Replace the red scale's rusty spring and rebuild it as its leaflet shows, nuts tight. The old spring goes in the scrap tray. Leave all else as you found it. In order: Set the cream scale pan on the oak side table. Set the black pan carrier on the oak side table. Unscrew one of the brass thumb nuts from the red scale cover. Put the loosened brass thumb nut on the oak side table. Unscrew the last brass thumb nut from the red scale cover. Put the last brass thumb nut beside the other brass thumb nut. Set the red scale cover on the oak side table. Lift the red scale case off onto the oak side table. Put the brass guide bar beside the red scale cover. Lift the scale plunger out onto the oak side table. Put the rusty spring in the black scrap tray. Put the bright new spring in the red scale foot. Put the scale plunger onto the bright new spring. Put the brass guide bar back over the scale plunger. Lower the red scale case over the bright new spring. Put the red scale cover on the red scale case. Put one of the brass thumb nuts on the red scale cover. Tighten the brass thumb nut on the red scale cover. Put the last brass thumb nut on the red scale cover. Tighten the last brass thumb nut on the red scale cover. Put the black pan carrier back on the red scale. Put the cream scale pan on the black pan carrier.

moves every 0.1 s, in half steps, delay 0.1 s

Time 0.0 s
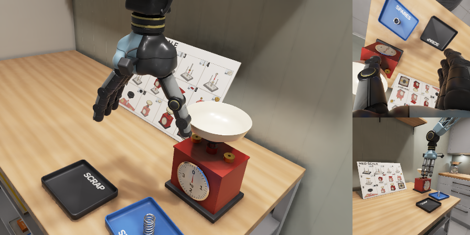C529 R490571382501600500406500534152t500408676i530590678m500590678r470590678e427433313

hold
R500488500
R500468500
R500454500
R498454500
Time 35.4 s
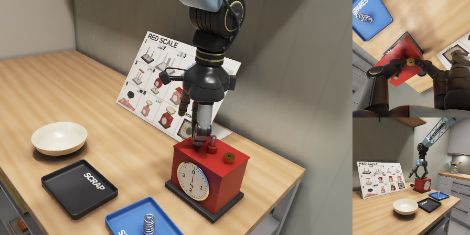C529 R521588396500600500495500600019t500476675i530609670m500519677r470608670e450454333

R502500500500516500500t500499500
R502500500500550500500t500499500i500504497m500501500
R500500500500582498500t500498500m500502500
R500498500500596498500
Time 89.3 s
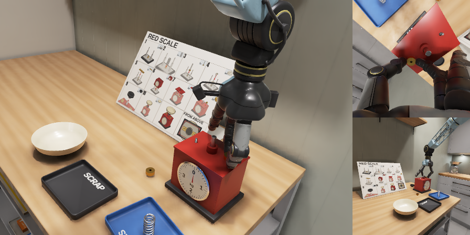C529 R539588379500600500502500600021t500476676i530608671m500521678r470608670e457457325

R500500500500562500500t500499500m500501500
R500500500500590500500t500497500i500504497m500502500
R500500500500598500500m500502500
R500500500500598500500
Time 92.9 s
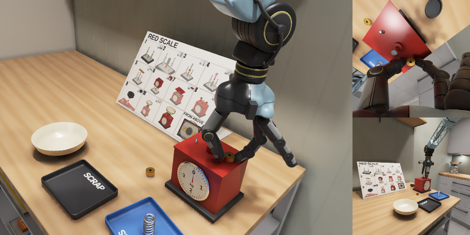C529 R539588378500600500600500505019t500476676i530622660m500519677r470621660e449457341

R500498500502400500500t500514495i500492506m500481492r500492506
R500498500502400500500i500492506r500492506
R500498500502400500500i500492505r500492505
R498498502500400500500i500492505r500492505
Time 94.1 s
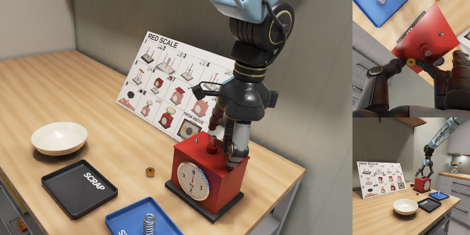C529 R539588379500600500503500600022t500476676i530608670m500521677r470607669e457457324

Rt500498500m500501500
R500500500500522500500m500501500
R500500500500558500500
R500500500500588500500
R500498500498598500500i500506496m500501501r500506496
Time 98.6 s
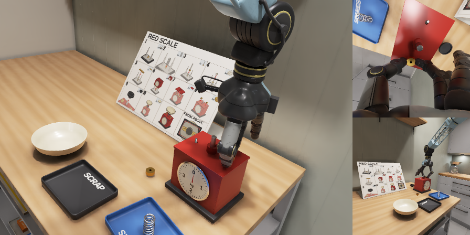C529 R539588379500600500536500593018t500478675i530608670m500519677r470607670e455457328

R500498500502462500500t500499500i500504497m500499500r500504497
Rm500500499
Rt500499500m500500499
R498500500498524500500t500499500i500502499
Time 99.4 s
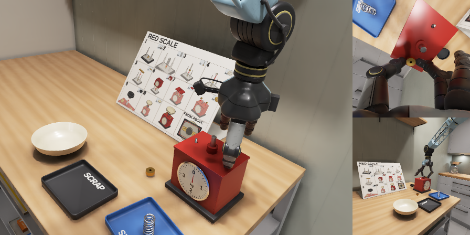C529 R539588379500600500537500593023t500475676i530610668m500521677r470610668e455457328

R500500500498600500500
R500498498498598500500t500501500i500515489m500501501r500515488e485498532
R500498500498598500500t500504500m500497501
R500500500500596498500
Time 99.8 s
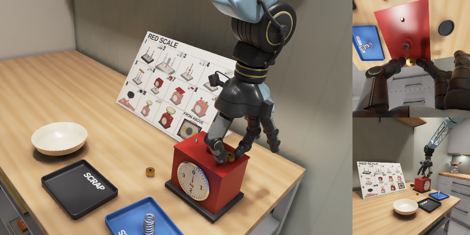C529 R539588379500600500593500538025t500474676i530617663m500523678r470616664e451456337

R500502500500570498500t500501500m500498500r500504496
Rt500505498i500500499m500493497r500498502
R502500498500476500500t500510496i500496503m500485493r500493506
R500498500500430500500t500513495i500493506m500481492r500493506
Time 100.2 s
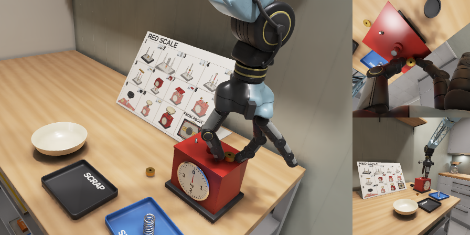C529 R539588378500600500600500498021t500476676i530622659m500520678r470624658e449456341

R500498500500404500500i500493506r500492506
R500498500500398500500t500514495i500494504m500481493r500492506
R500498500500400500500i500495503r500492506
R498498500500400500500i500496503r500492505
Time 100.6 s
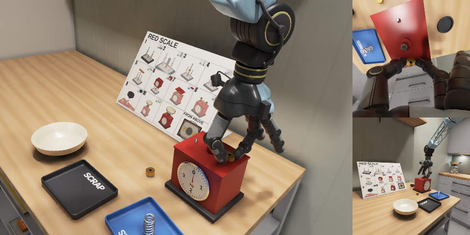C529 R539588379500600500584500554018t500477675i530612667m500518677r470615665e452456335

R498498500500400502500i500493504r500492505
R500498500500400502500r500492505
R500498500502408502500t500510497i500498501m500485495r500495503
R498498500502442500500t500503499i500504498m500495498r500501500
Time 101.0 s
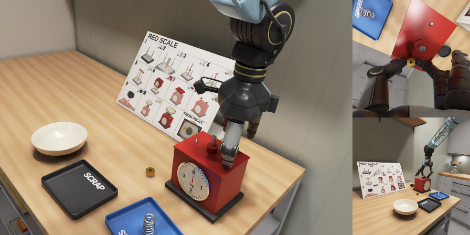C529 R539588379500600500528500596018t500478675i530604672m500519677r470605671e456457328

Rt500499500i500505497m500500499r500505497
Ri500503498m500500499
Rt500499500m500501500
Rt500499500i500504497r500501499
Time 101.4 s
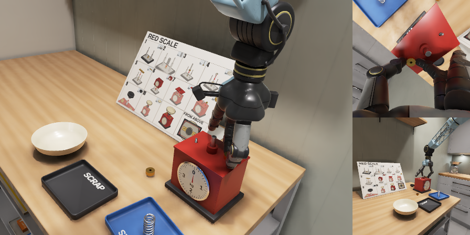C529 R539588379500600500502500600021t500476675i530606671m500521677r470607670e457457325

Rt500498500m500502500
R500500500500508500500t500498500
R500500500500540500500
R500500500498576500500m500502500r500507495
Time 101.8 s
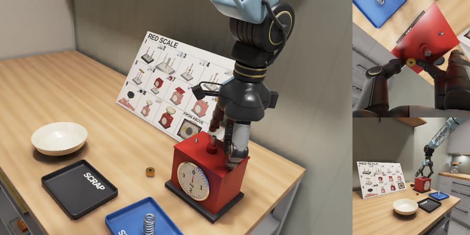C529 R539588379500600500507500600025t500474675i530605672m500522677r470608669e457457325

R500498500498596500500i500513490r500511492e485498530
R500498500500598500500t500499500i500512491m500502500r500513491
R502500498500598500500i500519485r500510492
R500500498498598500500
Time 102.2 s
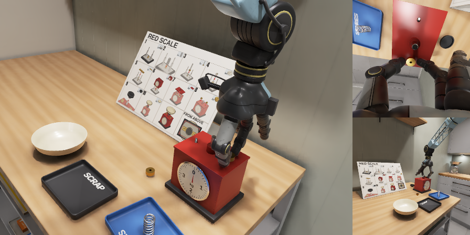C529 R539588378500600500567500574027t500473675i530610668m500524677r470619661e454456331

R500500500498598500500t500503501m500498501r500504496
R500500500500598498500t500504501m500497501
R500500498500586498500t500504500m500496500
R500500500500550500500t500501499i500503497m500499499r500501500
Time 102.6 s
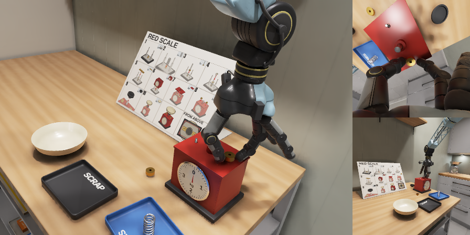C529 R539588378500600500600500506024t500475676i530622659m500522678r470624657e449456340

R500500502500504500500t500505498i500501499m500494498r500498503
R502500500500452500500t500509496i500497502m500487495r500494505
R500498500500416500500t500513495i500494505m500482493r500493506
R500498500500400500500t500513495i500492506m500482493r500489508
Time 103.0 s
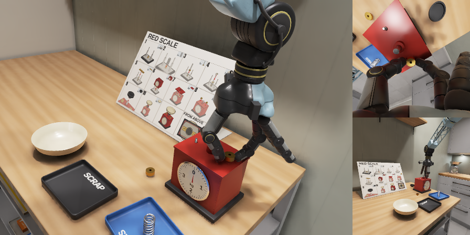C529 R539588379500600500598500520019t500476675i530618663m500519677r470620661e450456339

R500498500500398500500t500514495i500494504m500482493r500493505
R500498500500400500500i500496503r500495503
R500498500502400502500i500499501r500499500
R500498500502400502500r500502499
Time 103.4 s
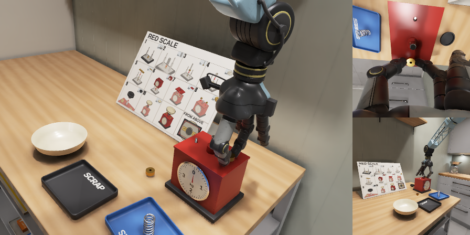C529 R539588379500600500560500580018t500477675i530607671m500519677r470605672e453456332

R500498500500400500500
R498498500500422500500t500507498i500499500m500491497r500503498
R500498500500462500500t500499500m500499500r500499500
Rm500501500
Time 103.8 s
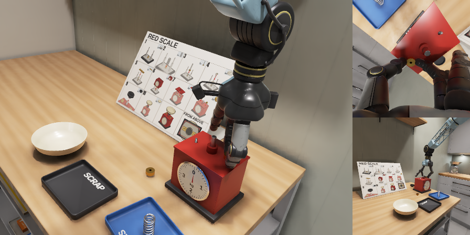C529 R539588379500600500503500600019t500477675i530607671m500519677r470606672e457457325

Rt500499500i500501500
R500500500500524500500t500499500
R500500500500560500500t500499500i500501500m500501500r500507496
R500498500500588500500t500498500i500501499m500502500r500509495e487496526
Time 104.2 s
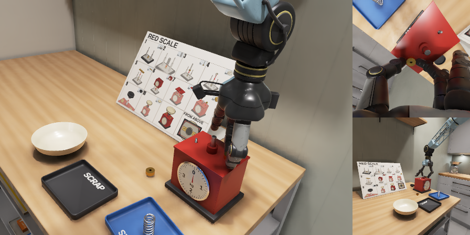C529 R539588379500600500513500599022t500475675i530608670m500521677r470598676e457457326

R500498500500598500500t500499500
R500498498498600500500i500501499
R498500500498600500500i500507495r500507495
R498500500500598500500i500520485m500500501r500520485
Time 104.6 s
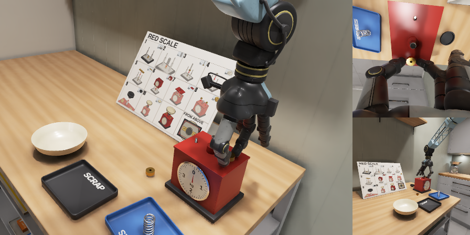C529 R539588379500600500574500567025t500474675i530605672m500523677r470605672e453456332

R500500498500598498500t500504501m500497501
R502498498498596500500
R500498502498570500500t500500501m500499500
Rt500504498i500502498m500493497r500502498
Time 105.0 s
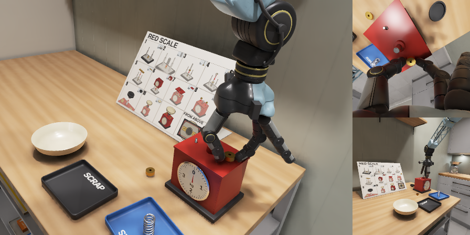C529 R539588378500600500600500505022t500475677i530622660m500521678r470622660e449456339

R500500500500476500500t500509496i500497502m500486494r500497502
R498500500502430500500t500512495i500493506m500484493r500493506
R500500500502404500500t500509496i500492506m500487495r500492506
R500498500500398500500t500510496i500494505m500485494r500494504
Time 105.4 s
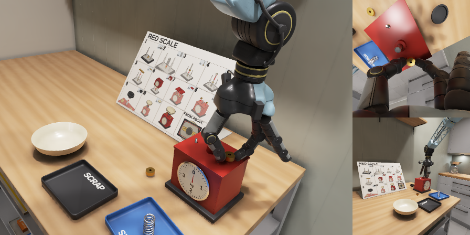C529 R539588378500600500596500529019t500477675i530615665m500519677r470615665e450456339

R500498500500400500500t500512496i500495504m500482493r500495504
R498498500500400500500i500494504r500493504
R498498500502400500500t500513495i500496503m500481493r500492505e522502456
R498498500500400502500i500498501r500495503
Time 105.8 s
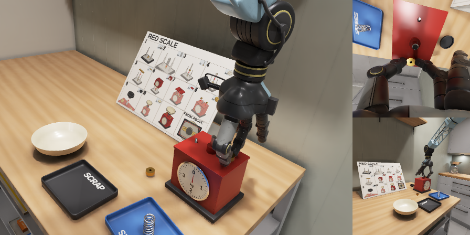C529 R539588379500600500552500585018t500477675i530607671m500518677r470608670e453456332

R498498500500408502500t500510497m500485495r500497502
R500498500500442500500t500503499i500502499m500495498r500501499
Rt500499500m500500499r500503498
Rm500501500
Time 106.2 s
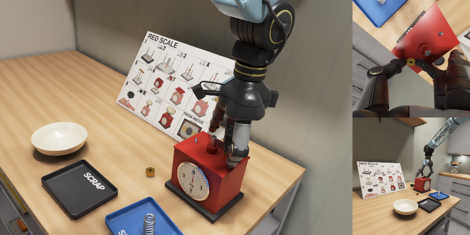C529 R539588379500600500502500600019t500477675i530605672m500519677r470604672e457457325

R500500500500508500500t500499500
R500500500500542500500t500499500m500500499
R500500500500576500500t500498500m500501500
R500500500500596500500
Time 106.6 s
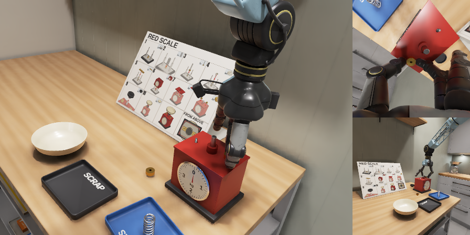C529 R539588379500600500529500596023t500475676i530607671m500521677r470607670e456457327

R500498498500600500500m500501500
R500498498498598500500
R500500500498598500500
R500500500500598500500t500503500i500517486m500499501r500518487
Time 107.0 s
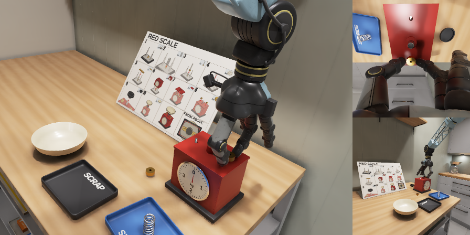C529 R539587378500600500579500561025t500474676i530607671m500522677r470607670e453456333

R500500500500598500500t500504500m500498501
R500498498498586500500t500504500
R500500500498550500500t500502499i500506495m500498499r500504496
R500500500500504498500t500507497i500497503m500490496r500499501
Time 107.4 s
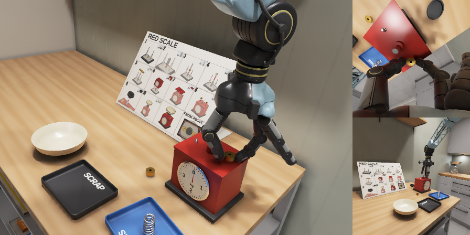C529 R539588378499600500600501499022t500475676i530624657m500521678r470623659e449457341

R500500500500452498500t500512495i500493506m500483493r500495504
R500500502500416500500t500513495m500482493r500492506
R500500502500400500500t500513496i500492506m500481493r500491507
R500498500502398502500t500513496i500492506r500492506e521500454
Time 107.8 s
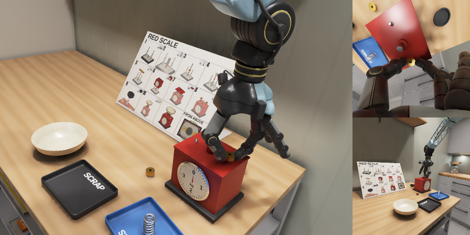C529 R539588379500600500593500538018t500477675i530618663m500518677r470616664e450456338

R498498500502400502500i500492506r500492505
R500500500500400500500i500492505r500494504
R498498500500400500500i500492505r500495503
R498498500500400500500i500492505r500494504
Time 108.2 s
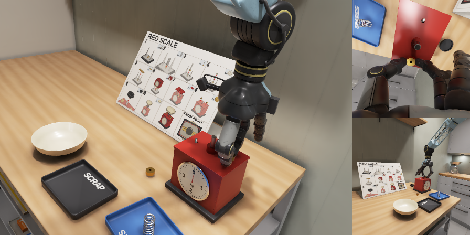C529 R539588379500600500536500593018t500477675i530607670m500519677r470607671e455457328

R500500500502422502500i500492505r500495503
R498500500502460500500
R500500500500490500500
hold
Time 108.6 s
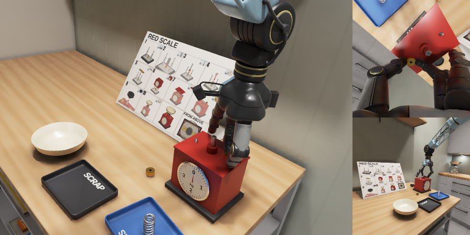C529 R539588379500600500501500600018t500478675i530599675m500519677r470602674e457457324

hold
R498500500500502500500t500506498m500490497
Rt500501500m500499500
R498500500500502500500t500499500m500501500
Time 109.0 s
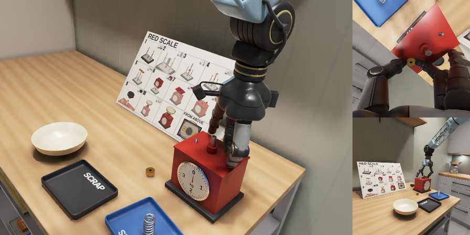C529 R539588379500600500502500600018t500477675i530599675m500519677r470602674e457457325

R500500500500508500500
R500500500500542500500t500499500m500501500
R500500500500576500500t500499500
R500498500498596500500t500497500m500502500
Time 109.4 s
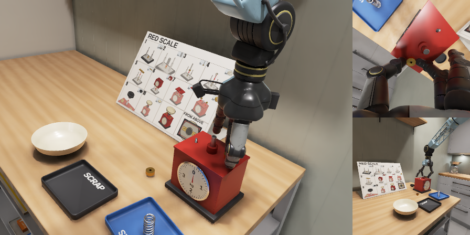C529 R539588379500600500521500598022t500476676i530599675m500521678r470602674e456457326

R500498500498598500500
R502498500500598500500
R500498498500598500500i500504498m500501500r500503498e485498530
R500498498498598500500t500503500i500526482m500498500r500523483
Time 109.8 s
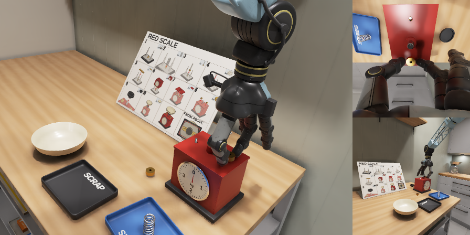C529 R539587379500600500579500561026t500473676i530599675m500523678r470602674e452456333

R500500500498598500500t500504500m500496500
R500500500500586498500t500504500
R500500500500552498500t500501500m500499500
Rt500506498i500499500m500492497r500498502
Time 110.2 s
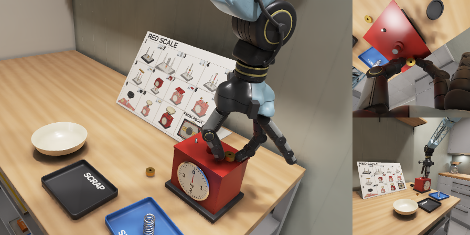C529 R539587378500600500600500501022t500475676i530623658m500520678r470624658e449456340

Rt500511496i500494505m500484494r500493506
R500498500500496500500t500514495i500493506m500481492
R500494500500496500500i500492506m500483493r500492506
R500492500500496500500t500514495i500492506m500481493r500492506
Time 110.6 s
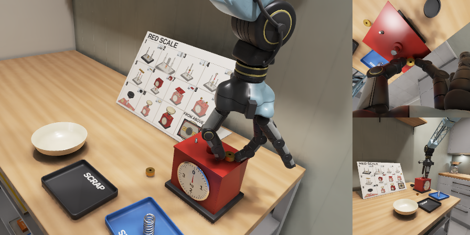C529 R539587378500600500600500499018t500477675i530619662m500518677r470618663e448456341

Rt500514495i500492506r500492506
R500492500500486500500i500492505r500492505
R500492500500452500500i500492505m500481492r500492505
R500494500500420500500i500492505r500493504
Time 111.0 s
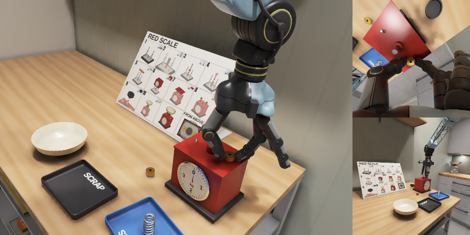C529 R539587378500600500600500507018t500477675i530608669m500518678r470608669e449456340

R500494500502404500500i500492505r500492504
R498494500502402502500
R498494500500402502500i500496502r500494503
R498498500500402500500r500494503
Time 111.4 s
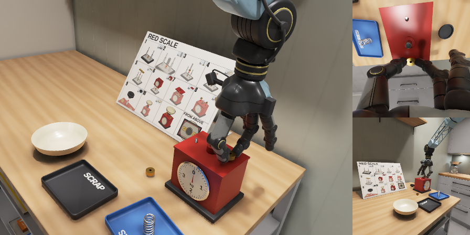C529 R539586379500600500574500568018t500477675i530600674m500518677r470600674e452456334

R498502502500402500500e522504460
R498500500500402500500i500498500
R500500498500420502500
R500500500500458502500i500497501
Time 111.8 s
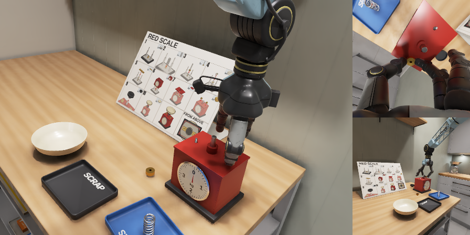C529 R539586379500600500513500599018t500477675i530598675m500518677r470595676e456456326

R500500500500488500500
hold
hold
R500496500
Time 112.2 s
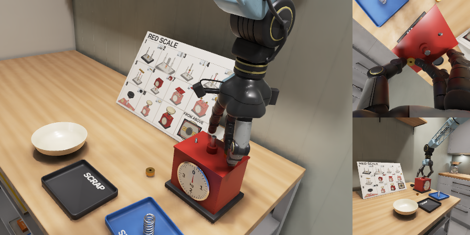C529 R539586379500600500501500600017t500477675i530596676m500518677r470595676e457457324

R500492500t500512496i500499501m500482493
R500488500t500511496m500483493
R498488498
R500490500i500499500m500484493
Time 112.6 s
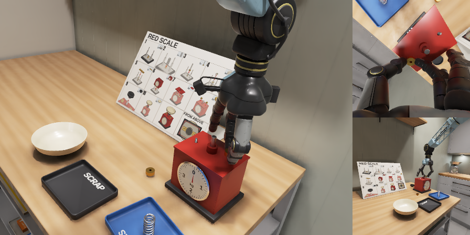C529 R539585379500600500502500600018t500477675i530595676m500518678r470595676e456456324

R500494500
hold
hold
R496472502500502500500
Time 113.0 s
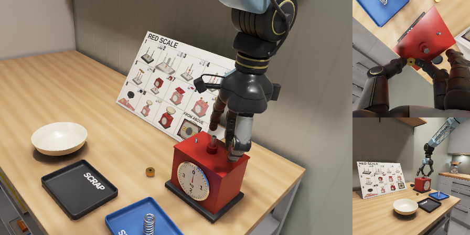C529 R539584379500600500502500600018t500477675i530594676m500518677r470595676e456456324

R490446505500504500500
R479444512500508500500
R466464522500514500500
R447484536500524500500
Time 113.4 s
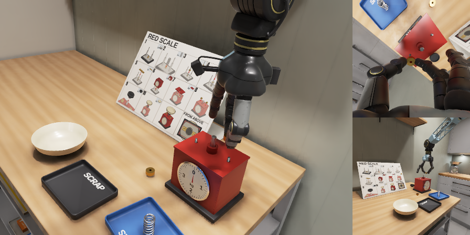C529 R536575380500600500506500600018t500477675i530594676m500518677r470595676e452452323

R430494545500530500500
R428502546500528500500
R438514541498526500500
R436530541498528500500
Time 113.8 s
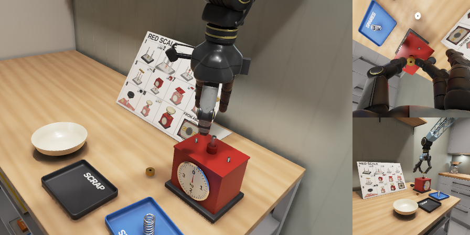C529 R523575389501600500525500597018t500477675i530594676m500518677r470595676e444447328

R425546548500532500500
R423552550500532500500
R428554546500530500500
R436566541500528500500
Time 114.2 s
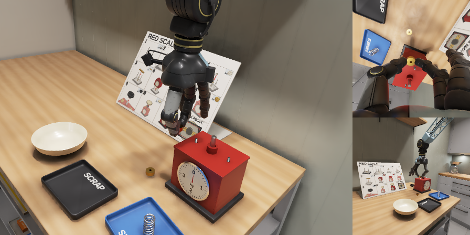C529 R508584398501600499546500589018t500477675i530594676m500518677r470595676e439446336

R438580539500526500500
R438588539498526500500
R438588539500526498500
R439586536500526498500
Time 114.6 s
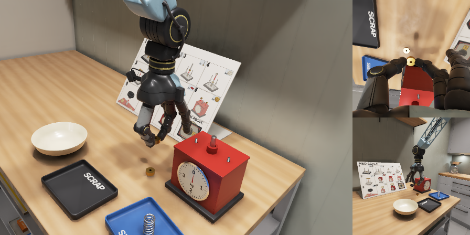C529 R495601407500600498562501578018t500477675i530594676m500518677r470595676e437450347

R447580534500522498500
R466568522500514500500
R483552512
R496536502
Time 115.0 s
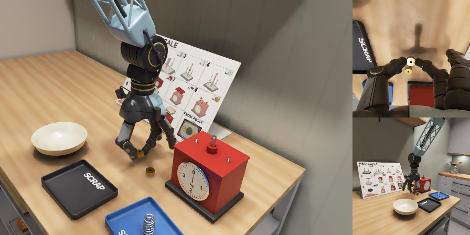C529 R486617412500600498572501569018t500477675i530594676m500518677r470595676e436458360

R500524500
R500512500
hold
hold
